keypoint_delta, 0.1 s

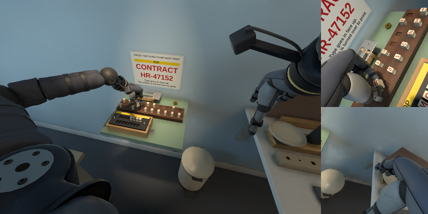R 227 223 217, 0 100 0, 52 0 85, 96, tips 15 -12 123, 21 106 124, 4 106 125, -13 107 122, -28 104 102. L -124 465 526, 0 100 0, -71 0 -70, 4, tips 15 -33 125, 16 -58 126, 7 -45 67, -10 -41 60, -22 -40 54. Camera 1351, 0 69 73, 100 0 0

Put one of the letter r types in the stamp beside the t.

R500500500 L495493492502501508503500492t501493498i501507498m500500500r500500500l500500500
